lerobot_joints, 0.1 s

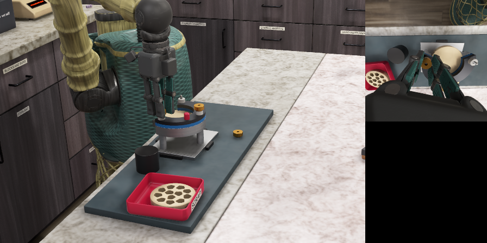R joints 155 11 21 79 162 81 169, 773 -163 1160, 0 1 -100, -50 87 0, 21. Torso joints 431. Camera 2058 -535 1700, -87 29 -40, 34 94 -5
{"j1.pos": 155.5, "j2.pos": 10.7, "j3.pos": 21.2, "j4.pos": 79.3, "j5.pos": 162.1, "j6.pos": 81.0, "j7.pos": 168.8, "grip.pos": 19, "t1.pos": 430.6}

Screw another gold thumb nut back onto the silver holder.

{"j1.pos": 155.7, "j2.pos": 10.3, "j3.pos": 20.6, "j4.pos": 79.3, "j5.pos": 162.7, "j6.pos": 81.0, "j7.pos": 170.9, "grip.pos": 11, "t1.pos": 430.6}
